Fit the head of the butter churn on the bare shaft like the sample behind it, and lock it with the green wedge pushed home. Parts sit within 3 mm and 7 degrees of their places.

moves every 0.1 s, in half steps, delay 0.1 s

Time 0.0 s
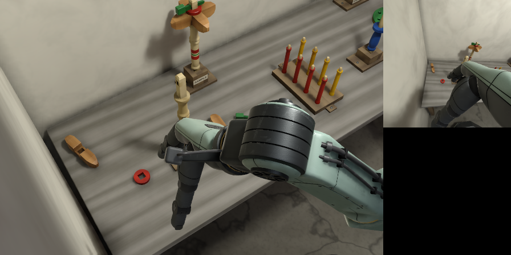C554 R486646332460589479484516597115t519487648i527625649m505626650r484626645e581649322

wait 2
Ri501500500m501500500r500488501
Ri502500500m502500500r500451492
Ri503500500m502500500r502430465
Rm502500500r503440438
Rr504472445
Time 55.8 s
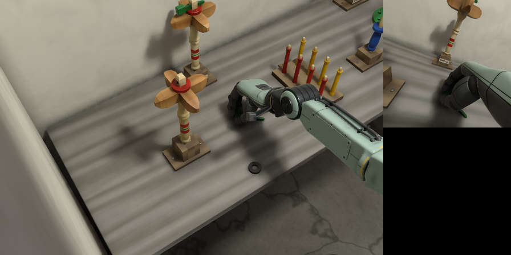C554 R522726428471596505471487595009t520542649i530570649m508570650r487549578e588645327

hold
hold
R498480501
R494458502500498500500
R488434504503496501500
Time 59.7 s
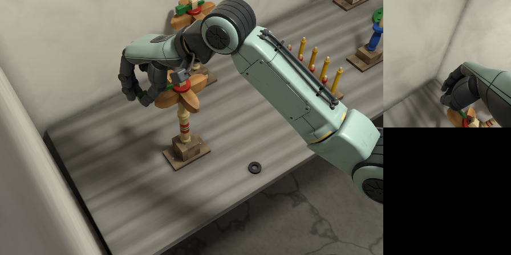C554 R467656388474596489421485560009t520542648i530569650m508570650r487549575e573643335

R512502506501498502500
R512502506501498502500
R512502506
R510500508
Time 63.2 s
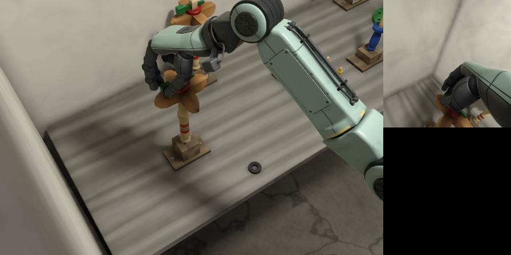C554 R479657395473596491420483557015t520539649i530572650m508573650r487549575e578644334

Rr500500503
Rr500500502
Ri501501500
Rt499499500r500500501
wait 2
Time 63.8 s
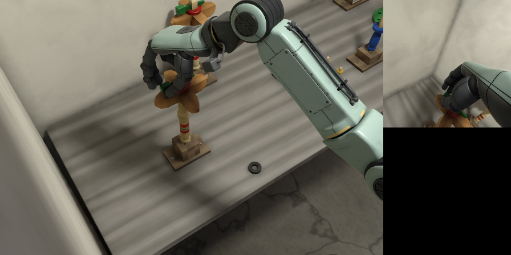C554 R479657395473596491420483557020t519537648i531576650m508576650r487549579e578644334

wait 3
R500490500
R500470500
R500446500
R500426500
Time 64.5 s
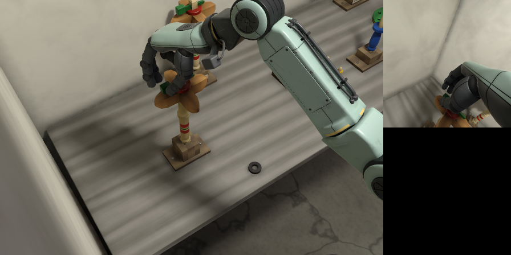C554 R479654395473596491420483557021t519536648i531576650m508576650r487549579e577644335

R500420500
R500428500
R500444500
R500460500
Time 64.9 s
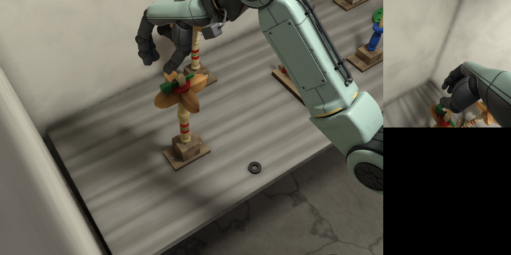C554 R479638395473596491420483558021t519536648i531576650m508576650r487549579e571642341

R500478500
R500492500
hold
hold
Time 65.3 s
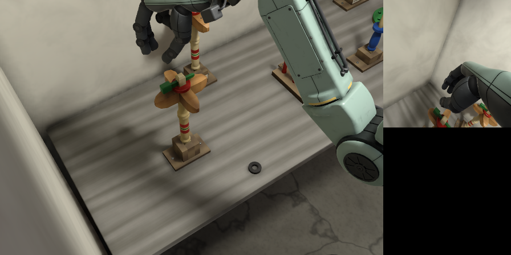C554 R479632395473596491420483557021t519536648i531576650m508576650r487549579e568641344

hold
hold
hold
hold
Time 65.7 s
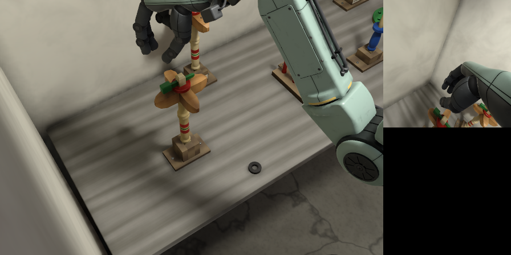C554 R479632395473596491420483557021t519536648i531576650m508576650r487549579e568641344

hold
hold
hold
hold
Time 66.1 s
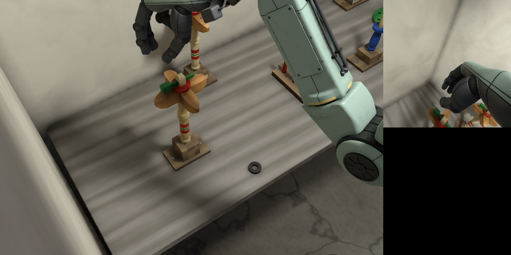C554 R479632395473596491420483557021t519536648i531576650m508576650r487549579e568641344

done
